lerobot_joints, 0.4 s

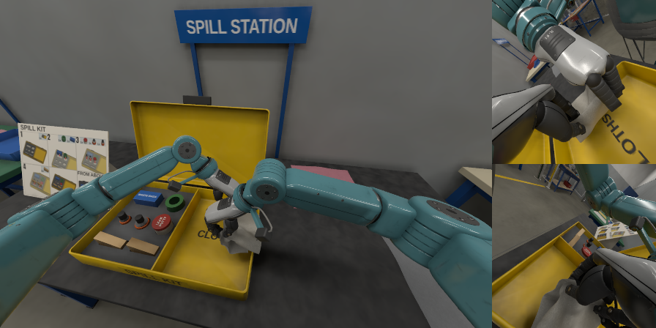R joints 82 10 -81 100 77 -62 -2, 389 115 116, -1 -1 -100, 1 100 -1, 0, tips 14 41 122, 19 57 125, 4 56 125. L joints 68 40 -57 100 92 -77 -40, 471 118 116, 0 0 -100, 1 100 0, 0, tips 16 -34 125, 21 -49 125, 4 -49 126. Torso joints 280. Base. Camera 164 15 529, 79 14 -60, 17 -99 0
{"right_j1.pos": 82.0, "right_j2.pos": 9.7, "right_j3.pos": -80.8, "right_j4.pos": 99.5, "right_j5.pos": 76.6, "right_j6.pos": -62.0, "right_j7.pos": -2.4, "right_grip.pos": 0, "right_thumb_x.pos": 14.2, "right_thumb_y.pos": 41.4, "right_thumb_z.pos": 122.1, "right_index_x.pos": 18.9, "right_index_y.pos": 56.8, "right_index_z.pos": 125.2, "right_middle_x.pos": 4.1, "right_middle_y.pos": 55.9, "right_middle_z.pos": 125.3, "left_j1.pos": 68.2, "left_j2.pos": 39.9, "left_j3.pos": -56.8, "left_j4.pos": 100.1, "left_j5.pos": 92.3, "left_j6.pos": -76.5, "left_j7.pos": -39.6, "left_grip.pos": 0, "left_thumb_x.pos": 15.5, "left_thumb_y.pos": -33.8, "left_thumb_z.pos": 124.9, "left_index_x.pos": 21.2, "left_index_y.pos": -48.9, "left_index_z.pos": 125.2, "left_middle_x.pos": 4.3, "left_middle_y.pos": -48.6, "left_middle_z.pos": 125.6, "t1.pos": 279.7, "forward.pos": 0.0, "left.pos": 0.0, "turn_left.pos": 0.0}

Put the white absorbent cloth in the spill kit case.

{"right_j1.pos": 81.0, "right_j2.pos": 3.2, "right_j3.pos": -82.0, "right_j4.pos": 92.6, "right_j5.pos": 74.6, "right_j6.pos": -60.7, "right_j7.pos": -2.8, "right_grip.pos": 0, "right_thumb_x.pos": 19.0, "right_thumb_y.pos": 66.6, "right_thumb_z.pos": 109.9, "right_index_x.pos": 19.8, "right_index_y.pos": 35.5, "right_index_z.pos": 115.3, "right_middle_x.pos": 4.2, "right_middle_y.pos": 45.7, "right_middle_z.pos": 120.0, "left_j1.pos": 65.6, "left_j2.pos": 44.3, "left_j3.pos": -55.2, "left_j4.pos": 99.4, "left_j5.pos": 94.5, "left_j6.pos": -76.7, "left_j7.pos": -45.2, "left_grip.pos": 0, "left_thumb_x.pos": 19.4, "left_thumb_y.pos": -69.6, "left_thumb_z.pos": 108.8, "left_index_x.pos": 18.2, "left_index_y.pos": -26.3, "left_index_z.pos": 113.0, "left_middle_x.pos": 5.3, "left_middle_y.pos": -37.4, "left_middle_z.pos": 119.4, "t1.pos": 279.6, "forward.pos": -0.2, "left.pos": -0.3, "turn_left.pos": 0.0}
